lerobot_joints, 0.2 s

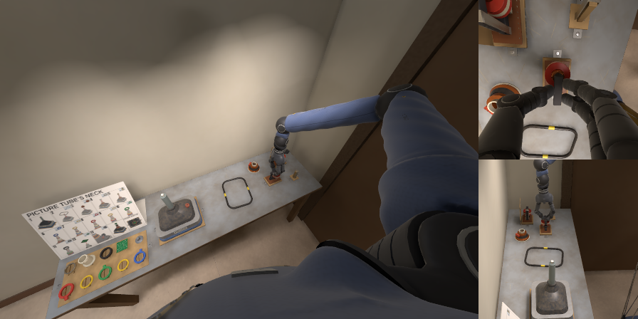R joints 84 51 -119 92 -60 -3 -59, 705 -438 109, -7 0 -100, -98 -17 7, 10, tips 0 -17 176, 15 16 178, -15 16 178. Torso joints 880. Base. Camera 133 -30 973, 64 -17 -75, -27 -96 0
{"j1.pos": 84.0, "j2.pos": 51.0, "j3.pos": -118.9, "j4.pos": 91.9, "j5.pos": -59.7, "j6.pos": -2.9, "j7.pos": -59.0, "grip.pos": 7, "thumb_x.pos": 0.0, "thumb_y.pos": -17.3, "thumb_z.pos": 175.8, "index_x.pos": 15.2, "index_y.pos": 15.5, "index_z.pos": 177.6, "middle_x.pos": -15.2, "middle_y.pos": 15.6, "middle_z.pos": 177.6, "t1.pos": 879.8, "forward.pos": 0.0, "left.pos": 0.0, "turn_left.pos": 0.0}

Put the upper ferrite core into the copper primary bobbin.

{"j1.pos": 83.6, "j2.pos": 50.9, "j3.pos": -118.8, "j4.pos": 91.5, "j5.pos": -59.3, "j6.pos": -3.0, "j7.pos": -59.2, "grip.pos": 0, "thumb_x.pos": 0.0, "thumb_y.pos": -2.2, "thumb_z.pos": 169.7, "index_x.pos": 15.2, "index_y.pos": 1.7, "index_z.pos": 171.8, "middle_x.pos": -15.2, "middle_y.pos": 3.6, "middle_z.pos": 172.6, "t1.pos": 879.9, "forward.pos": 0.0, "left.pos": 0.0, "turn_left.pos": 0.0}
